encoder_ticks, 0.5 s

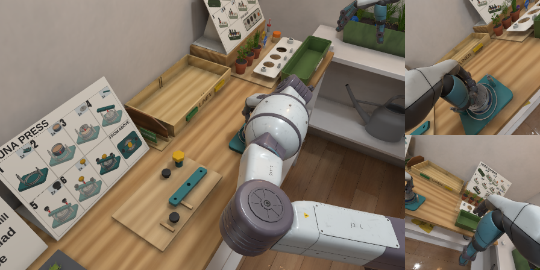R joints 147 69 -62 118 91 -104 47, 587 -337 1226, 0 0 -100, 100 0 0, 119, tips 21 -14 152, 30 130 154, 6 130 155. L joints 147 43 -100 119 69 -73 75, 720 54 980, 2 -2 -100, -99 11 -2, 7, tips 21 -44 152, 33 -72 154, 9 -71 154. Torso joints 281. Camera 316 822 1756, 47 -54 -70, -76 -65 0
3719,2836,1337,3385,3079,870,2583,119,21,-14,152,30,130,154,6,130,155,3718,2533,914,3403,2831,1216,2905,7,21,-44,152,33,-72,154,9,-71,154,281

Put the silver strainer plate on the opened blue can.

3719,2837,1337,3385,3079,870,2583,119,21,-13,152,30,130,154,6,130,155,3707,2533,911,3406,2816,1220,2912,0,22,-55,149,32,-66,152,8,-66,152,281
